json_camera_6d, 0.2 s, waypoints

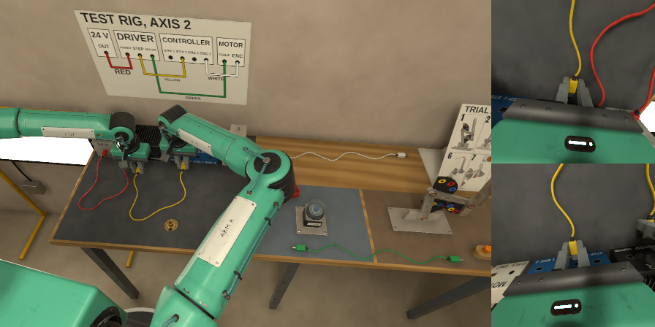R -214 4 1025, -4 62 78, -100 -7 0, 15. L -375 21 1045, -6 62 78, -100 -8 -1, 17. Base. Camera 863, 4 -62 -79
{"right": {"position": [-0.214, 0.004, 1.025], "rotation": [-0.050, 0.780, -0.623, -0.998, -0.066, -0.002], "gripper": 0.015}, "left": {"position": [-0.375, 0.021, 1.045], "rotation": [-0.060, 0.779, -0.624, -0.997, -0.082, -0.007], "gripper": 0.017}, "base": [0.000, 0.000, 0.000]}

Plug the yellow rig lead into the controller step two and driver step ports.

{"right": {"position": [-0.214, 0.004, 1.025], "rotation": [-0.050, 0.780, -0.623, -0.998, -0.066, -0.002], "gripper": 0.008}, "left": {"position": [-0.375, 0.021, 1.045], "rotation": [-0.060, 0.779, -0.624, -0.997, -0.082, -0.007], "gripper": 0.000}, "base": [0.000, 0.000, 0.000]}
